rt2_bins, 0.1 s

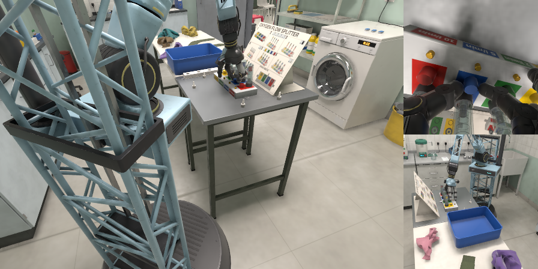R 698 -110 861, 25 -9 -96, 52 85 5, 22, tips 0 -24 175, 30 96 175, 0 22 177, -30 107 170. Base. Camera -334 -398 1290, 72 35 -60, 40 -91 -5

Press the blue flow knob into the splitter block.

0 122 129 137 129 130 130 228 128 134 127 128 137 123 128 120 126 128 133 124 128 128 128
